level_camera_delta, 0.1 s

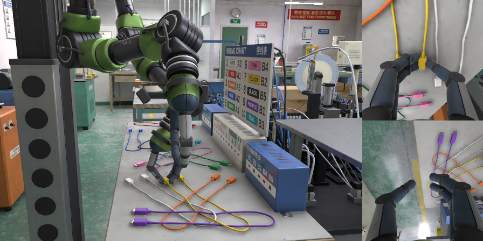R 4 191 560, 0 100 0, -11 0 99, 28, tips 0 -23 145, 12 22 146, -12 22 146. L -44 364 850, 0 100 0, -92 0 -40, 10, tips 0 13 144, 12 -14 146, -12 -14 146. Base. Camera 383, 0 22 98, 100 0 0

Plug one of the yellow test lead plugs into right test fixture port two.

R499500500500500500501t500500500i500500500m500500500 L495473496500497500490t500474485i500522490m500522490 B500500500
